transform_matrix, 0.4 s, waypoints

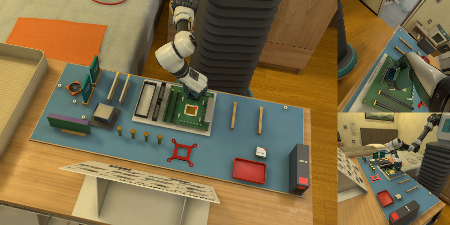R 479 -198 59, -2 1 -100, 17 99 0, 21, tips 15 21 124, 15 70 125, 6 45 63, -10 43 56, -22 42 51. Base. Camera 1275 -331 1113, -55 3 -83, -2 100 5
matrix: -0.986 0.166 -0.019 0.479 0.166 0.986 0.006 -0.198 0.020 0.003 -1.000 0.059; gripper: 0.021; thumb: 0.015 0.021 0.124; index: 0.015 0.070 0.125; middle: 0.006 0.045 0.063; ring: -0.010 0.043 0.056; little: -0.022 0.042 0.051
base: 0.000 0.000 0.000

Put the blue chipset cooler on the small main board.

matrix: -0.985 0.174 -0.020 0.479 0.174 0.985 0.008 -0.198 0.021 0.004 -1.000 0.051; gripper: 0.006; thumb: 0.016 0.042 0.119; index: 0.018 0.050 0.120; ring: -0.010 0.043 0.055; little: -0.022 0.042 0.050
